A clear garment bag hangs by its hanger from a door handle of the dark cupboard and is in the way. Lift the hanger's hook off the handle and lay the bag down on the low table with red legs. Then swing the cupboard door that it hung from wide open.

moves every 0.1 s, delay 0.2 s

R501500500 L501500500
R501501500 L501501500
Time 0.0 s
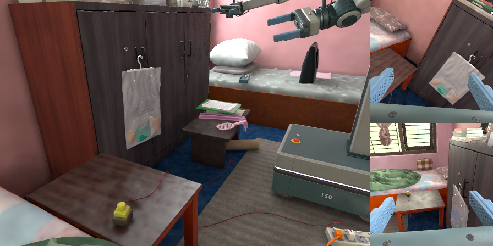C523 R550493642438510422422494562110e658463640 L569510471404524517507464593110e676439419

R501504500e500503500 L501504500e499502499
R501508501e500507500 L501508500e499506499
R501512501e500512500 L501512501e499510499
R501516501e500516500 L501515501e499514498
R501520500e500520500 L501519501e499518498
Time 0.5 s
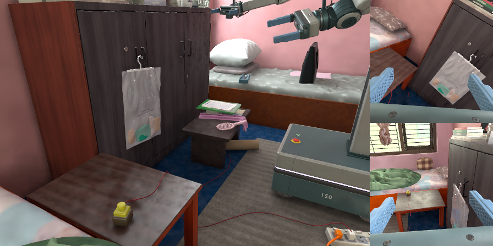C523 R550495642438510422422495562110e658465640 L569512471404524517507464593110e676441419

R501523500e500524500 L501524500e499522499
R501527500e500525500 L501528500e500525500
R501531500e499525501 L501531500e501528502
R501532501e498525501 L501532500e501529502
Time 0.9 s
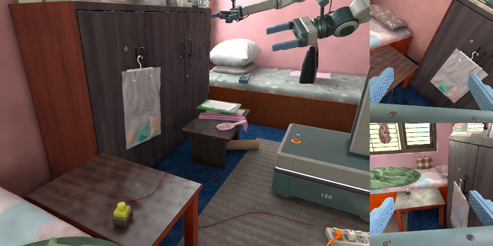C523 R550502642438510422422495562110e658472640 L569519471404524517507464593110e676448419

R501531501e499526501 L502531500e501528501
R501530501e499527501 L502530500e500527500
R501528500e500527500 L501528500e499526499
R501527500e500527500 L501527500e499525499
